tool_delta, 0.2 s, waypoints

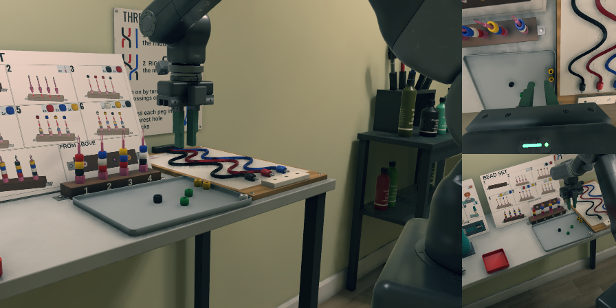R -88 165 910, 0 100 0, 70 0 71, 21. Camera 272, 1 20 98, 100 -3 0

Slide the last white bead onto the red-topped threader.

R453511517500500500500
